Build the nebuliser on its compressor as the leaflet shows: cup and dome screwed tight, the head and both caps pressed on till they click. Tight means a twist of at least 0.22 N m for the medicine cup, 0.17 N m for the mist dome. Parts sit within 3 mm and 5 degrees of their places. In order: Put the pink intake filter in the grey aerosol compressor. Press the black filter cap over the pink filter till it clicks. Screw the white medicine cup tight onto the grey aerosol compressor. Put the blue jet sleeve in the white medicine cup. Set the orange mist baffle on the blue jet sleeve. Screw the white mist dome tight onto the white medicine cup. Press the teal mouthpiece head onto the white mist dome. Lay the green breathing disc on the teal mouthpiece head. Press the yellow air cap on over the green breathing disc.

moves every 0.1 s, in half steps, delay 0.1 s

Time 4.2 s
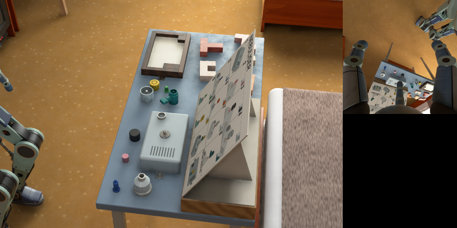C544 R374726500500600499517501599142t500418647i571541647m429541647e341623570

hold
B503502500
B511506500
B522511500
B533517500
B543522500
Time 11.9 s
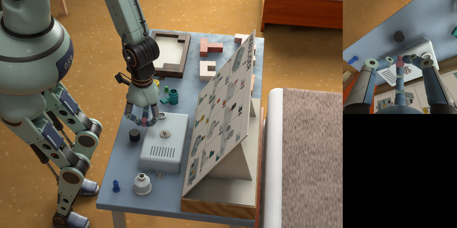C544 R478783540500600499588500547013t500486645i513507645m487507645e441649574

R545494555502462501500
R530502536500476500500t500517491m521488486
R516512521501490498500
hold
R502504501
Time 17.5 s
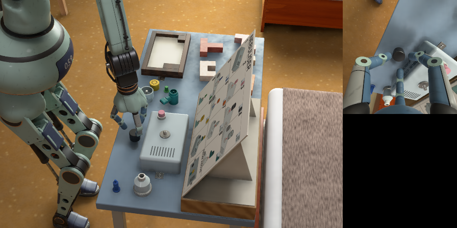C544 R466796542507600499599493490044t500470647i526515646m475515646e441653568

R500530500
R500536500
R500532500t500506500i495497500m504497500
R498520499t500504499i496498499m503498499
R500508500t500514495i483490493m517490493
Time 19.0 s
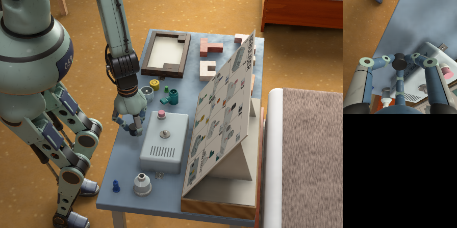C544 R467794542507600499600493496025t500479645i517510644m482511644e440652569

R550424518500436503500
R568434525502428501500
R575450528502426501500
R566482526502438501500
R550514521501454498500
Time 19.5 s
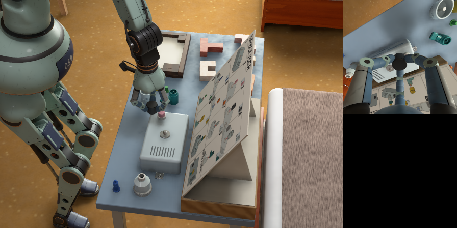C544 R483779549504600503583495555025t500479645i517510644m482511644e441646579

R528530510501474498500
R509532502
R500520500
hold
Ri466482474m533479474
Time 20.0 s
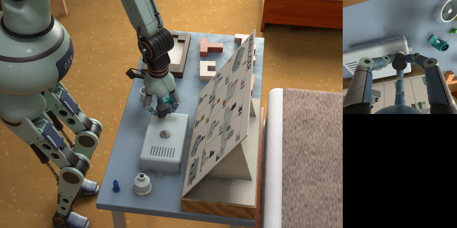C544 R487785550504600504576494564025t500479645i517510644m482511644e445651577

hold
R500502500
R498506499
R498508499500502500500
R499510502500516500500
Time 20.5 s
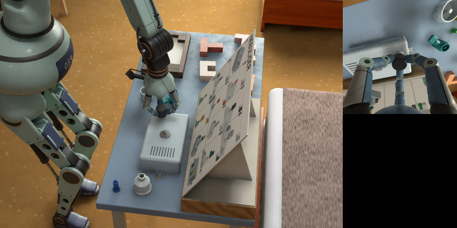C544 R487786550504600504577494564025t500479645i517510644m482510644e446652577

R499512502500530500500
R500512500500536500500
R500510500500534500500
R500510500500520500500
R500510500500506500500
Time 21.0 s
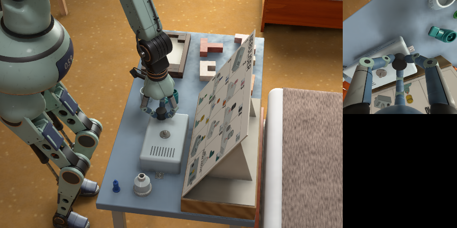C544 R487789550505600503591494541025t500479644i517510644m482511644e447653577

R500512500i467480474m534479473
R500514500
R500512500500500500500
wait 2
R500504500
R500496500
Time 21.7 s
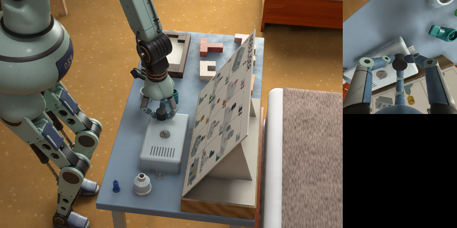C544 R487789550506600502591494541025t500479644i517511644m482511644e447653577

hold
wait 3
Rt500515493i481489489m519487489
R500500500t500501500i499500500m501500500
Rt500498500i501501500m499501500
Rt500497500i503501500m498502500
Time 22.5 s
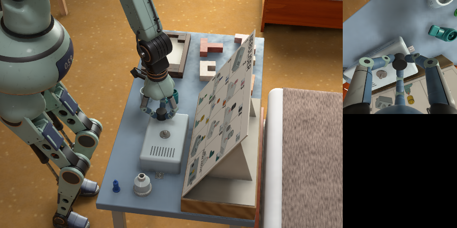C544 R487789550506600503591494541030t500477645i519512645m480512645e447653577

hold
hold
R500480500t500495500i506503500m495502500
R497460503500498500500t500492501i508505501m493504501
R490456525499490502500t500492501i508505501m492504501
R481466552499480502500t500494501i506503501
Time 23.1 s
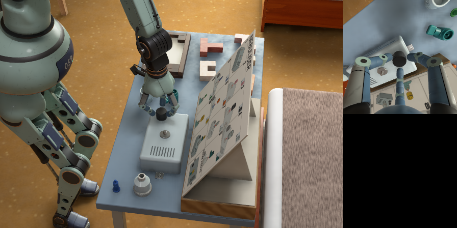C544 R486784551506600503590494542045t500470645i526515645m474516645e444648580

R473490576497470503500m497501501
R468516588496464505500t500498501
R466530591496462505500
R467534590497462503500m499500500
R469534581499466504500
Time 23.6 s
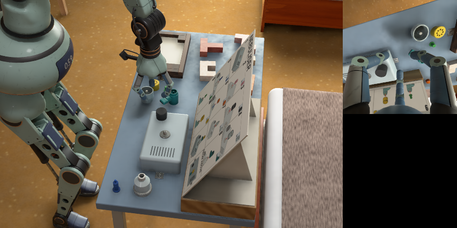C544 R478785573502600500573498568054t500465647i530517646m470517646e445644591

R474530566499472504500
R483528543500482503500
R491526524502490501500
R497516510
hold
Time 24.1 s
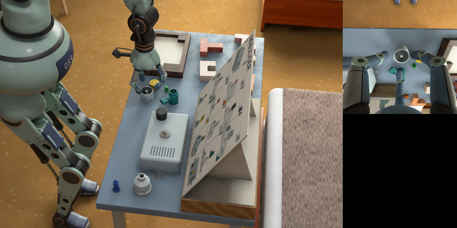C544 R473793586500600500559500581054t500465647i530517646m469517646e450648595

hold
hold
R500516500
R500530500
R502534501
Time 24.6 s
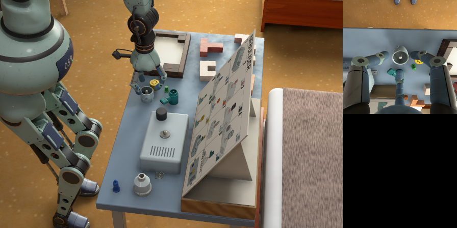C544 R473796586500600500559500581054t500465647i530517646m469517646e452650594

R502528501t500505500i496498500m505498500
R500518500i492495500m509495500
R500508500t500505500i497498500m504498500
Rt500505500i496498500m504498500
Rt500505500i501501500m500501500
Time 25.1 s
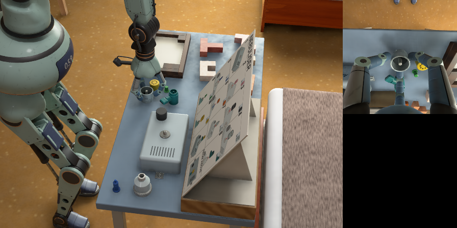C544 R474801587500600500559500581043t500470647i526514646m475515647e455654594

Rt500509497i488494496m512493495
Rt500520490i473484485m528484484
Rt500527485i464479476m536478475
R500488500t500525487i466481478m534480478
R500472500m533481479
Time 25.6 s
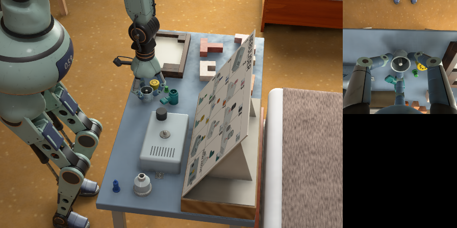C544 R473800587500600500559500581037t500475645i524513646m477513645e454653594

R498454493498496499500
R495444481500490500500t500524488m532481479
R493446452500472500500
R489454423500454500500i467483479m532482480
R486464408500448500500
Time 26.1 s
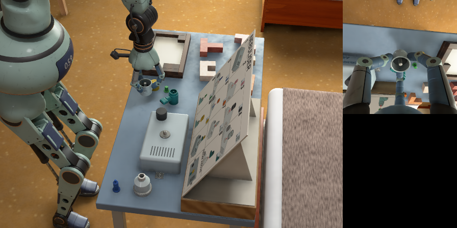C544 R472788579501600500546500589037t500475645i524513646m477513645e444643591

R487472403500446500500
R488476402500444500500
R494478401500444500500
R511480405500446500500
R531480409499444502500
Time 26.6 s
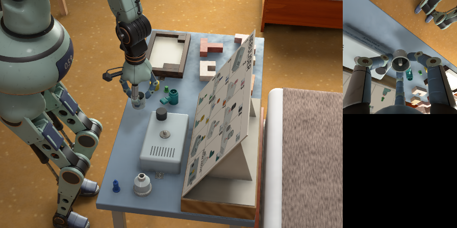C544 R469780553501600501497499600037t500475645i524513646m477513645e437642580

R555484421499444502500
R569490435498446499500
R572494448498452499500
R564498460498460499500
R543508476498476499500
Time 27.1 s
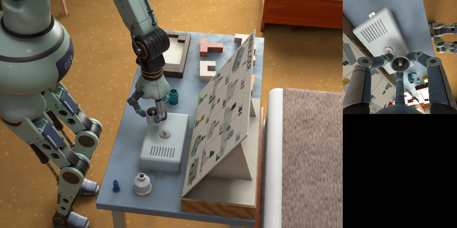C544 R485777534500600500450500587037t500475645i524513646m477513645e442651573

R523514488498490499500
R508510496
R501504498
hold
hold
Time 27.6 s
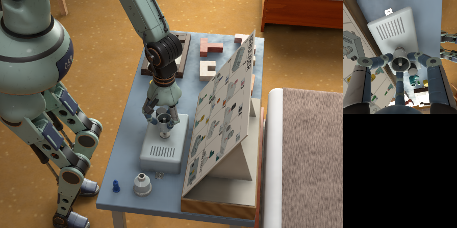C544 R490779531500600500443500582037t500475645i524513646m477513645e444654572

R500504500
R501510498
R501512498
R500510500500502500500
R500508500500514500500t500523489i466484479m532483480
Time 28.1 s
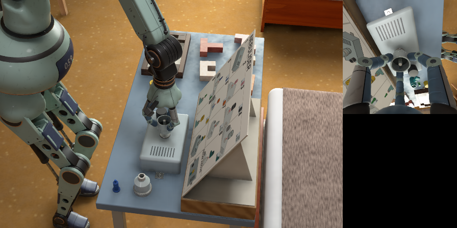C544 R490781531500600500444500583037t500475645i524513646m477513645e445655571

R500510500500530500500
R498514499500536500500
R498514499500534500500
R500508500500522500500
hold
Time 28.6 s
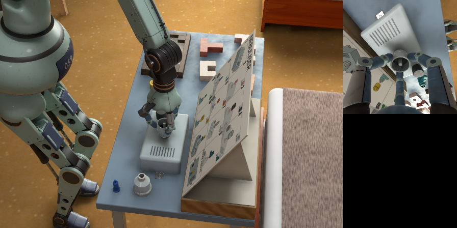C544 R490784531500600500467500594037t500475645i523514645m477514646e446657570

hold
R500502500500544500500
R500502500500588500500t500522489
R498502499500602500500
R498502499500604500500
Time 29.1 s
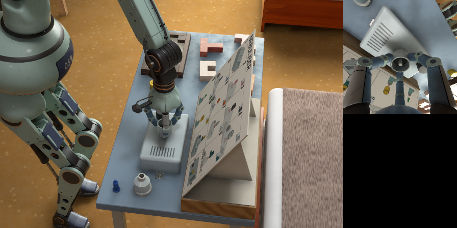C544 R490784531500600500509500600037t500475645i523514645m477514646e446657570

R500502500499606502500m533483480
R500502500499606502500
R500502500500606500500
R500502500500606500500
R500502500499606502500
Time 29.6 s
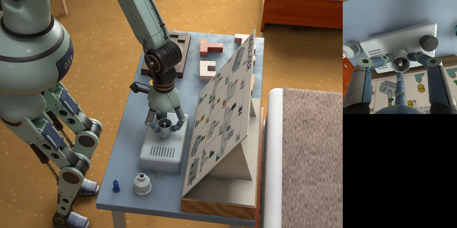C544 R490784531500600500588500547037t500475645i524513645m477514646e446657570

R500502500499606502500
R500502500500604500500
R500502500500604500500
R501502498499606502500
R501502498499606502500
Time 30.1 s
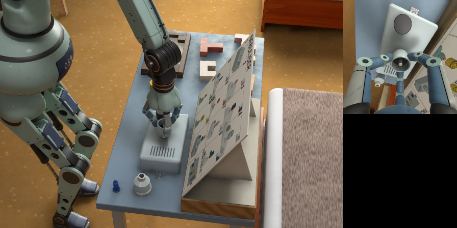C544 R489784532500600500588500452037t500475645i524513645m477514646e446657570

R500502500500604500500
R500502500500604500500t500523488i465484478m533483479
R501502498499606502500
R501502498499606502500
R498502499500606500500
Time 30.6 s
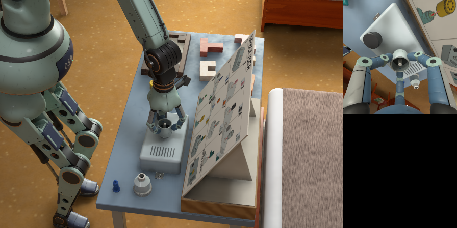C544 R490784532500600499507499400037t500474645i523513645m477513646e446657570

R498500499500606500500t500525487i464484476m535482477
R500502497502606501500i463483476
R501502498500604500500t500526487m536482476
R498500499499604502500
R498500499499604502500
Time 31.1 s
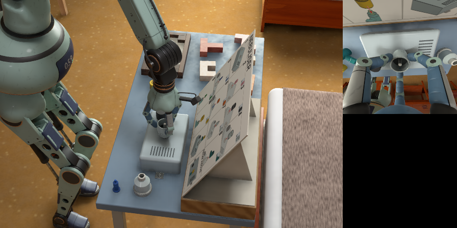C544 R490784532501600500420500440036t500474645i523513645m477513646e446657570

R498502499500604500500
R498502499500606500500
R498500499502606501500
R498502499502598501500t500519491i471487484m529486484
R498502499500560500500t500507497i489495496m511495496
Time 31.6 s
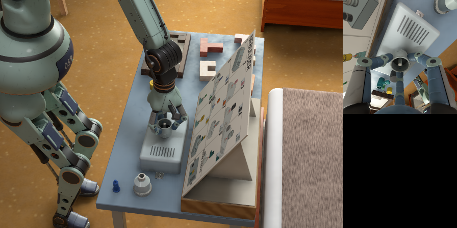C544 R490784531500600500406500533037t500474645i523513645m477513646e446657570

Rt500499500i501500500m499500500
Rt500497500i502501500m498501500
R498502499500490500500t500496500i503502500m497502500
R498502499500452500500
R500500500500412500500
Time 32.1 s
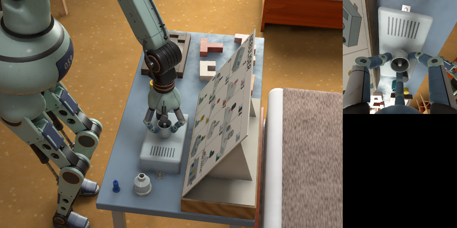C544 R490784531500600500409500542044t500470645i526515645m473515646e446657570

R500498500500394500500t500499500i502501500m498501500
R500500500500392500500t500498501i502502501
R500500500501390498500t500497501m498501500
R500500500501390498500i502501501
R500500500500390500500
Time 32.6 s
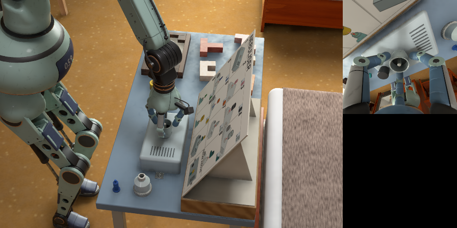C544 R490784531500600500415500447050t500467646i529517646m471516646e446657570

R500500500500390500500
R500500500501392498500
R500500500501390498500
R500500500500390500500
R500500500500390500500
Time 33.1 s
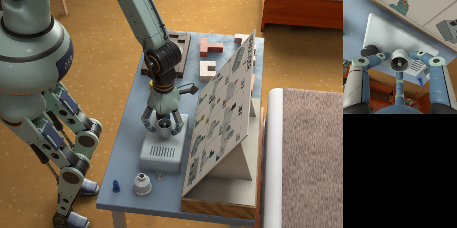C544 R490784531500600500503500400052t500466646i530517647m471517646e446657570

R500500500500390500500
R500500500500392500500
R500500500502392501500
R500500500502390501500
R500500500501392498500
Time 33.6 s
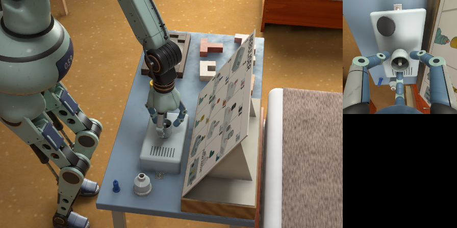C544 R490784531500600500587500451052t500466646i530517647m471517646e446657570

R500500500501390498500
R500500500500390500500
R500500500500390500500
R500500500500390500500
R500500500501392498500
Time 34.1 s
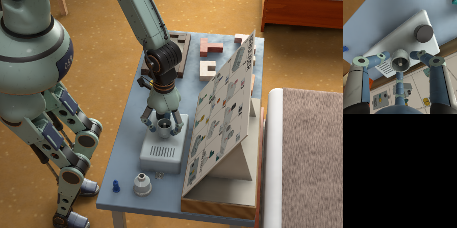C544 R490784531500600500586500550052t500466646i530517647m471517646e446657570

R500500500501392498500
R500500500500392500500
R500500500500390500500
R500500500500390500500
R500500500500392500500
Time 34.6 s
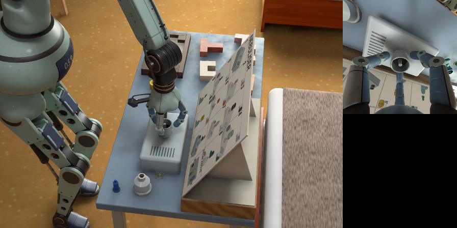C544 R490784531500600500501500600052t500466646i530517647m471517646e446657570

R500500500501398498500
R500500500501436498500
R500500500500478500500
hold
hold
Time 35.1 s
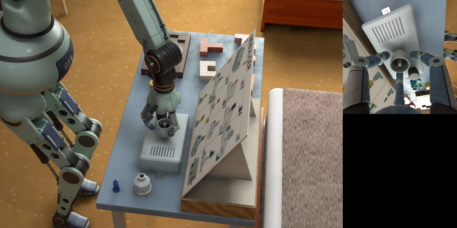C544 R490784531500600500444500583052t500466646i530517647m471517646e446657570

R500500500500500500500t500504500i495498500m504498500
R500500500500498500500
Rt500504500
R500500500500506500500t500504500i496497500m504498500
R500500500500542500500t500504500
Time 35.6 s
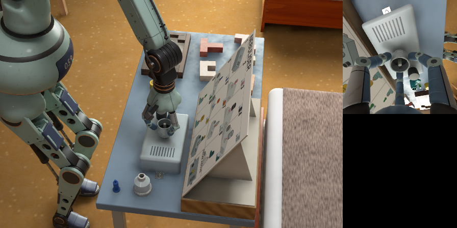C544 R490784531500600500445500584042t500471646i525514647m474515646e446657570

R500500500500580500500t500501500i499500500m499500500
R500500500500600500500t500512496i483492493m515491494
R500502500499602502500t500523489i469484482m529482483
R500500500499602502500t500529485i464480475m534479477
R500500500499604502500t500525487i467482478m531481480
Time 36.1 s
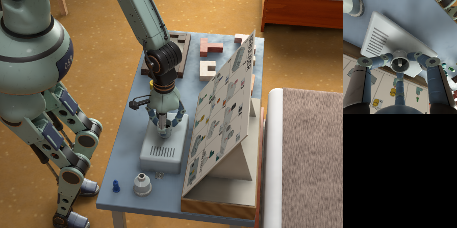C544 R490784531500600500529500596037t500474646i523513646m477514646e446657570

R500500500500602500500t500524488i469483480m529482482
R500500500500604500500t500523489i470483481m528483483
R500500500499602502500t500522489
R501500498499602502500i470483482m527483484
R501500498500602500500
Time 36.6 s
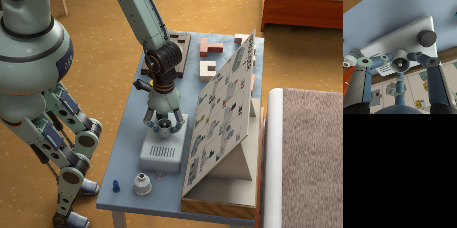C544 R490784532500600500595500530037t500474646i523513646m477514645e446658570

R498500499500604500500
R498500499500604500500
R501498498499604502500
R501498498499602502500t500523489i469484481m528483483
R498500499500602500500
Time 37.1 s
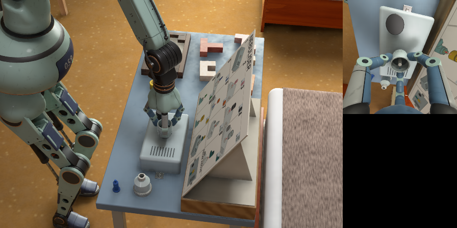C544 R490785532500600500578500438037t500473646i523513646m477513645e446658570

R498500499500602500500
R500498497499604502500
R500498497499604502500
R498500499500602500500
R498500499500604500500
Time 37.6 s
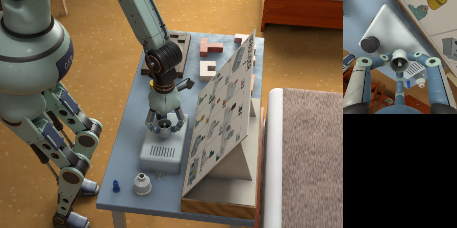C544 R490785532500600500494500400037t500473646i523513646m477513645e446657570

R498498499500604500500
R498498499500604500500
R498500499499604502500
R498500499499602502500t500524488i468484480
R498498499500602500500
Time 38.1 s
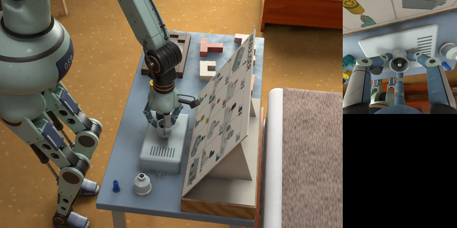C544 R490785531500600499414500449037t500473646i523513646m477513645e446657570

R498498499500602500500t500525488m529483482
R498500499500602500500
R500500500500604500500
R500498500500596503500t500519492i476486487m523487488
R500498500500558503500t500507498i491495497m508495497
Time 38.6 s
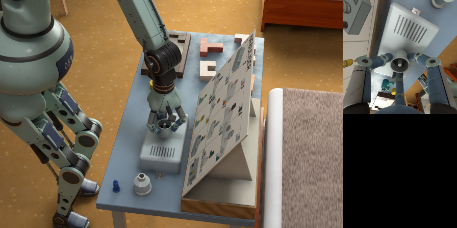C544 R490785531500600500409500541037t500474646i523513646m477513646e446658570

R500500500500520500500t500499500i501501500m499500500
Rt500497500i502502500m498501500
R498500499500490500500t500495500i503502500m496502500
R500500500500450500500t500494500i505503500m495503500
R500500500500412500500
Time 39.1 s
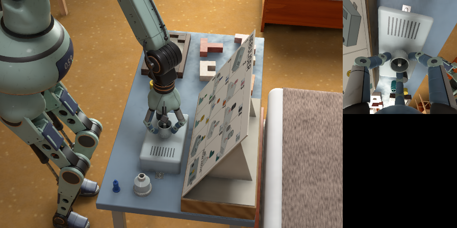C544 R490785531500600500406500534048t500468646i527516646m472516646e446658570

R500500500501394498500t500498500
R500500500501392498500
R500500500500392500500
R500500500500390500500
R500500500501392498500
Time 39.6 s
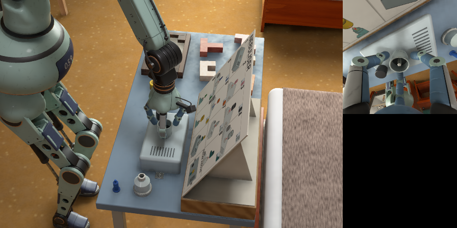C544 R490785531500600500422500438053t500466646i530517646m470517646e446658570

R500500500501390498500
R500500500500390500500
R500500500500390500500
R500500500501390498500
R500500500501392498500
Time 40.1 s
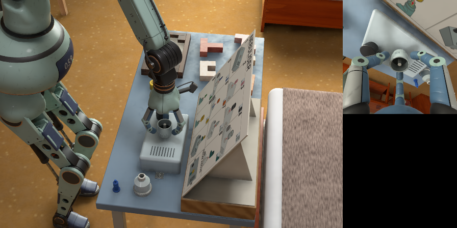C544 R490785531500600500513500401053t500466646i530517646m470517646e446657570

R500500500500390500500
R500500500500390500500
R500500500500392500500
R500500500500392500500
R500500500502390501500
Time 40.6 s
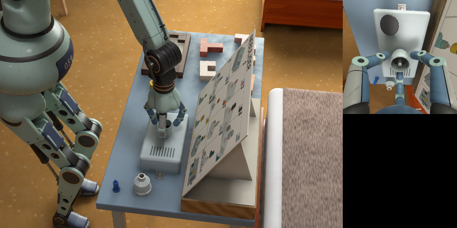C544 R490785531500600500592499460053t500466646i530517646m470517646e446657570

R500500500502390501500
R500500500501392498500
R500500500501390498500
R500500500500390500500
R500500500500390500500
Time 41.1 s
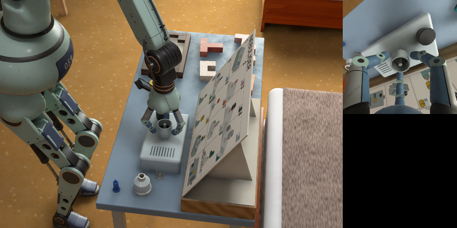C544 R490785531500600500581500559053t500466646i530517646m470517646e446658570

R500500500500392500500
R500500500501392498500
R500500500501392498500
R500500500500392500500
R500500500500390500500
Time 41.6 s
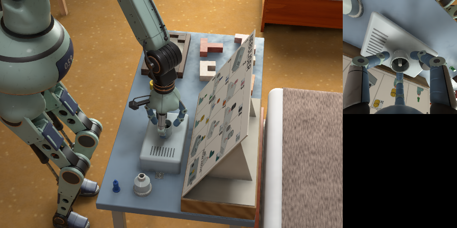C544 R490785531500600500491500600053t500466646i530517646m470517646e446658570

R500500500501398498500
R500500500501436498500
R500500500498478499500
hold
hold
